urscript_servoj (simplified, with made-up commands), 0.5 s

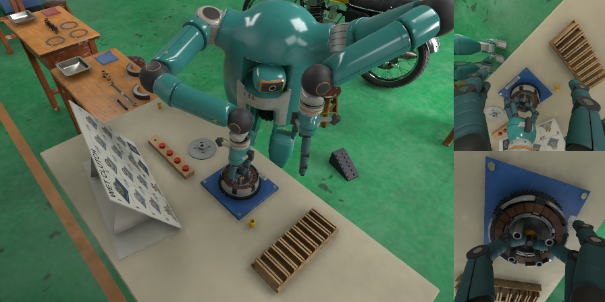R joints 94 33 -76 95 86 -84 -87, 438 6 57, -2 2 -100, -98 21 2, 39, tips 0 -13 130, 12 77 145, -12 10 131. L joints 144 65 -124 116 -59 64 73, 410 174 205, -1 1 -100, 97 25 0, 126, tips 0 76 145, 12 -74 146, -12 -74 147. Torso joints 460. Base. Camera 1066 162 848, -66 -21 -72, -31 95 1
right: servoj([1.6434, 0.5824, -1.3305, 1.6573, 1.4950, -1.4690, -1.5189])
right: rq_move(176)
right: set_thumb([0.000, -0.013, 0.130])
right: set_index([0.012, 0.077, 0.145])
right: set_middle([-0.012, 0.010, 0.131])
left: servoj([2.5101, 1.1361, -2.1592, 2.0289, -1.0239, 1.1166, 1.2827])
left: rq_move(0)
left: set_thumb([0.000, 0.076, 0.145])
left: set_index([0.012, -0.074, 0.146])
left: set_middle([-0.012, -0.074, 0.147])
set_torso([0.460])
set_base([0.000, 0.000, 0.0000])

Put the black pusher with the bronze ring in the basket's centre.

right: servoj([1.6470, 0.5842, -1.3267, 1.6595, 1.4988, -1.4737, -1.5175])
right: rq_move(166)
right: set_thumb([0.000, -0.017, 0.130])
right: set_middle([-0.012, 0.015, 0.131])
left: set_index([0.012, -0.073, 0.146])
left: set_middle([-0.012, -0.073, 0.146])
set_base([0.000, 0.000, 0.0002])
